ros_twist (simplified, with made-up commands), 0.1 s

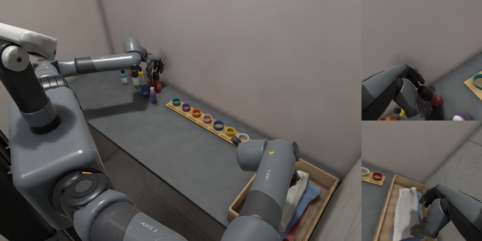R 567 -259 207, -1 -2 -100, 99 -11 -1, 58, tips 17 9 124, 27 84 125, 6 84 125, -16 84 121. L 512 528 121, -1 1 -100, -90 -44 0, 52, tips 17 -13 124, 27 -81 125, 6 -81 125, -16 -81 121. Base. Camera 150 -534 933, 29 63 -72, 89 -46 -4

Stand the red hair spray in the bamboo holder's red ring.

right_twist: {linear: {x: 0.000, y: 0.000, z: 0.000}, angular: {x: 0.00, y: 0.00, z: 0.00}}
right_gripper: {position: 0.058}
right_thumb: {thumb_x: 0.000, thumb_y: 0.000, thumb_z: 0.000}
right_index: {index_x: 0.000, index_y: 0.000, index_z: 0.000}
right_middle: {middle_x: 0.000, middle_y: 0.000, middle_z: 0.000}
right_ring: {ring_x: 0.000, ring_y: 0.000, ring_z: 0.000}
left_twist: {linear: {x: 0.000, y: 0.001, z: -0.017}, angular: {x: 0.00, y: 0.00, z: 0.00}}
left_gripper: {position: 0.052}
left_thumb: {thumb_x: 0.000, thumb_y: 0.000, thumb_z: 0.000}
left_index: {index_x: 0.000, index_y: 0.000, index_z: 0.000}
left_middle: {middle_x: 0.000, middle_y: 0.000, middle_z: 0.000}
left_ring: {ring_x: 0.000, ring_y: 0.000, ring_z: 0.000}
cmd_vel: {linear: {x: 0.000, y: 0.000}, angular: {z: 0.00}}
